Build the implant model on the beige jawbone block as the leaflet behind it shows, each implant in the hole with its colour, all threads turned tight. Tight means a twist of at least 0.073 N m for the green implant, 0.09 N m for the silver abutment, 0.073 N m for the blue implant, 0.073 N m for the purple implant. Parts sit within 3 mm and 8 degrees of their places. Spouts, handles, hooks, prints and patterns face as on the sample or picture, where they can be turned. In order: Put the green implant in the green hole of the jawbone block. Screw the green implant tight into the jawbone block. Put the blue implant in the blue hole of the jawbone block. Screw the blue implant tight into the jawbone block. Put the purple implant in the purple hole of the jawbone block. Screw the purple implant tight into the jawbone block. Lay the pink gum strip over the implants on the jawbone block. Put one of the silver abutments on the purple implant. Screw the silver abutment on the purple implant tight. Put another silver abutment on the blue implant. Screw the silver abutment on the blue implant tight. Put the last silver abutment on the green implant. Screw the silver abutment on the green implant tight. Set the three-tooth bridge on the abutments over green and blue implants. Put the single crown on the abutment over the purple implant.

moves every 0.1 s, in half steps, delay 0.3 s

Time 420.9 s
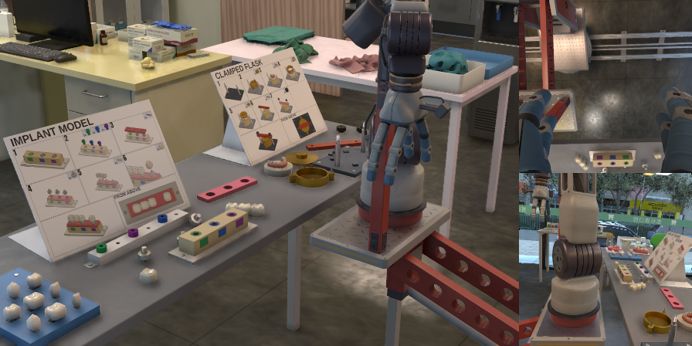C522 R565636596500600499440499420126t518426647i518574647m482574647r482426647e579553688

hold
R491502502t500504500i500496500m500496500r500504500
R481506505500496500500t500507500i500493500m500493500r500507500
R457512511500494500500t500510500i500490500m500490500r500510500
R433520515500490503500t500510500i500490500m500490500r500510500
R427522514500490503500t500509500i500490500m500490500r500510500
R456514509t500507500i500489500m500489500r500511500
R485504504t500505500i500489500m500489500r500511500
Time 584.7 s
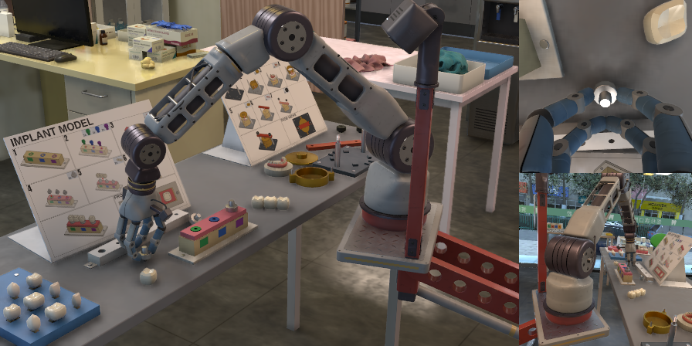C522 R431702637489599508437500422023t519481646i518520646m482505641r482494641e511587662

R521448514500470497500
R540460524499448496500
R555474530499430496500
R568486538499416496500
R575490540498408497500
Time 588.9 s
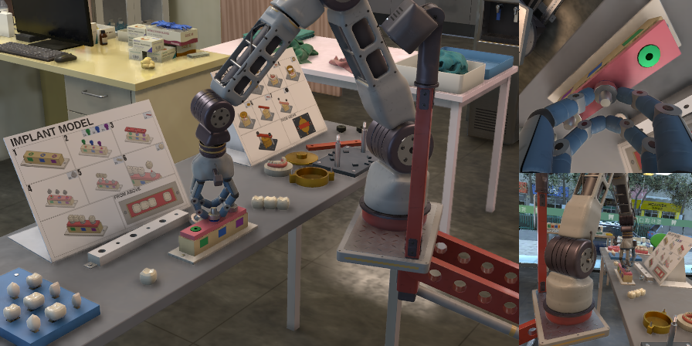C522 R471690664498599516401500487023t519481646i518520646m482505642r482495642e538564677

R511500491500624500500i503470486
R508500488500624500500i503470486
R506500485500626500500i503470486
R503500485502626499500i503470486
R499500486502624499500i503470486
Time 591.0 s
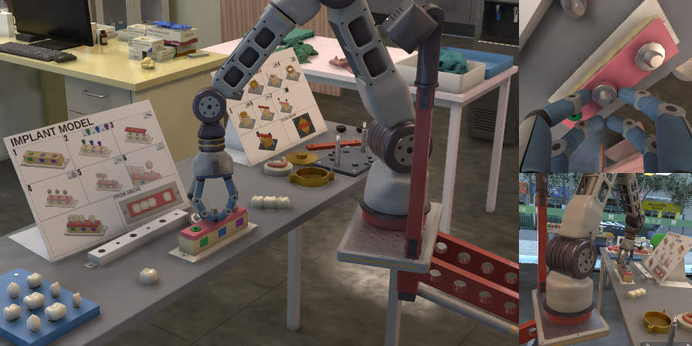C522 R473690655503599484598500520033t518475647i518524646m482510643r482489643e538563682

R511484507500404500500i500499500m500503501r500497501
R510490510501386502500
R509498511501384502500
R507500512501384502500
R506500513500384500500
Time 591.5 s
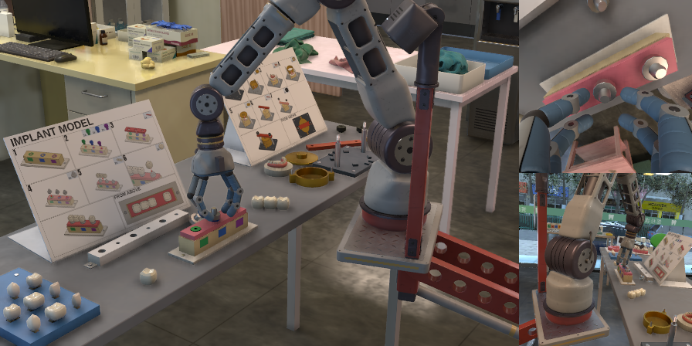C522 R474688656508599486584501555036t518474647i518526646m482524646r482476646e538563682

R501500514500384500500
R497500515498384501500
R494500515498384501500
R493500513498384501500
R490500510500384500500
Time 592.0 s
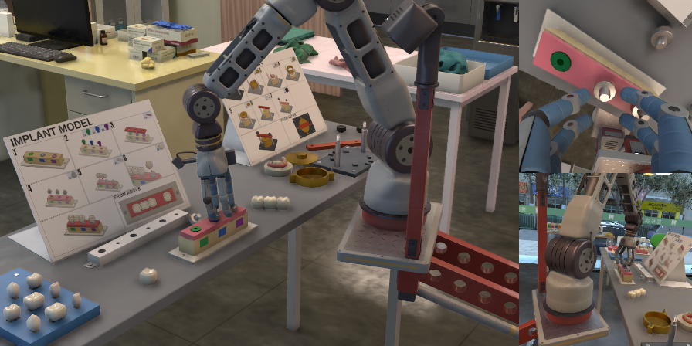C522 R476687660515599501494500600036t518474647i518526646m482525646r482475646e536564680

R489500509500384500500
R487500506500384500500
R485500504500386500500
R484500500499386498500
R485500497499384498500
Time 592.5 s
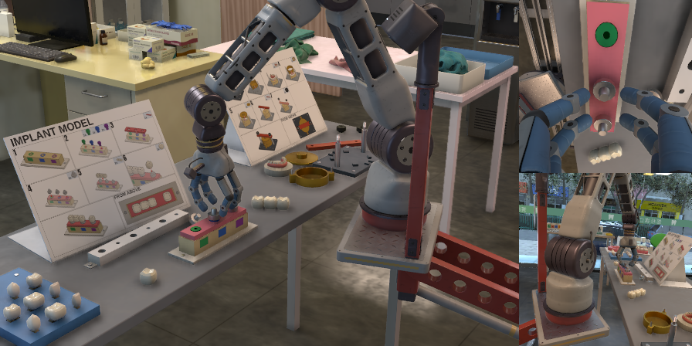C522 R473687663506599512411500545036t518474647i518526646m482525646r482475646e538564678

R487500493498384501500
R488500492498384501500
R491500489500386500500
R493500488499390498500
R494500487499392498500
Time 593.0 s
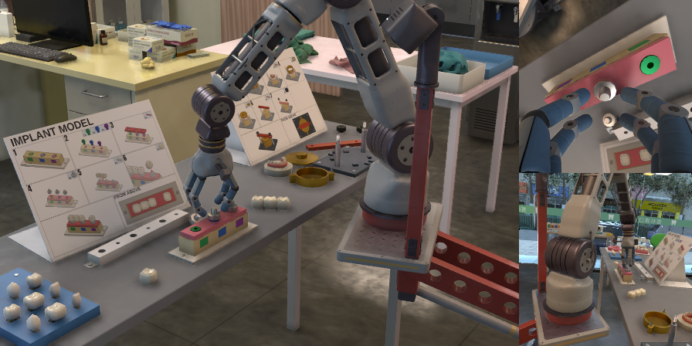C522 R469687663493599511416500446036t518474647i518526646m482525646r482475646e541562679

R497500487498394501500
R502500486498396501500
R504500486500398500500
R506500488500396500500
R508500488499394498500
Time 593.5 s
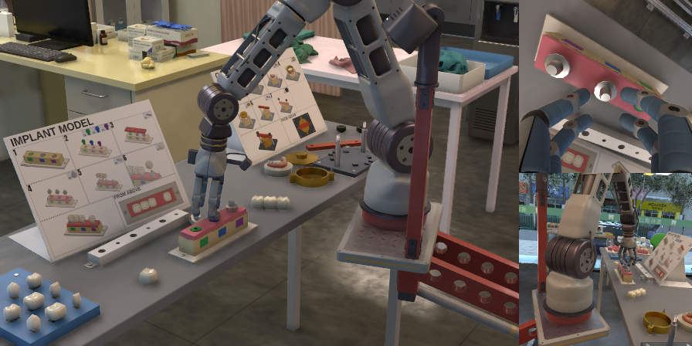C522 R467687659486599500500500400036t518474647i518526646m482525646r482475646e543561681

R511502491499394498500
R512506493498392501500
R512508496498400501500t500503500i500498500m500498500r500502500
R508510497500420500500t500506500i500494500m500494500r500506500
R506510498500450500500t500505500i500491500m500491500r500509500
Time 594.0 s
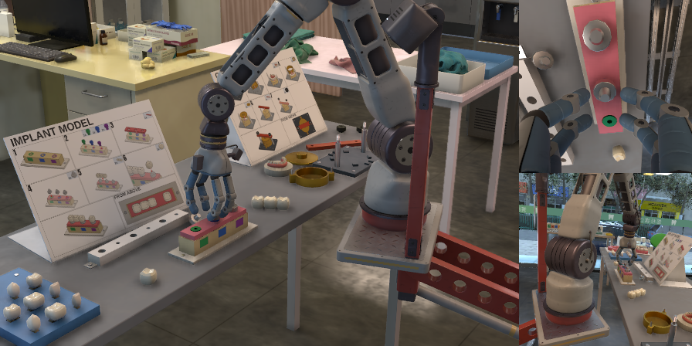C522 R469687656492599489580499440036t518474647i518526646m482525646r482475646e542562682

Rt500505500i500496500m500496500r500504500
R500502500500512500500t500500501i500501500m500496500r500504500
R494502502500542500500t500504499i500495499m500496499r500504499
R492502503500568500500t500511495i500483494m500485494r500515494
R489502506500590500500t500519492i500473489m500476489r500524489
